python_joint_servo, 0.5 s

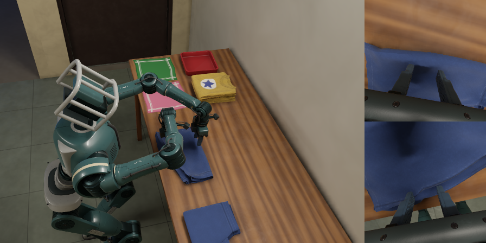R joints 108 6 -105 94 -75 77 85, 410 46 70, 6 -1 -100, -1 -100 1, 44. L joints 100 9 -104 60 -73 87 48, 556 49 68, -5 1 -100, -1 -100 -1, 45. Torso joints 254. Base. Camera 113 -1056 1384, 22 67 -71, 97 -26 5
right.servo_j([1.893, 0.100, -1.833, 1.639, -1.317, 1.339, 1.487])
right.gripper.move(0.044)
left.servo_j([1.752, 0.160, -1.823, 1.044, -1.269, 1.513, 0.838])
left.gripper.move(0.045)
torso.move(0.254)
base.move(0.000, 0.000, 0.000)

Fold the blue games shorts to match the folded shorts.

right.servo_j([1.857, 0.093, -1.863, 1.641, -1.355, 1.303, 1.496])
left.servo_j([1.718, 0.162, -1.836, 1.051, -1.289, 1.478, 0.841])
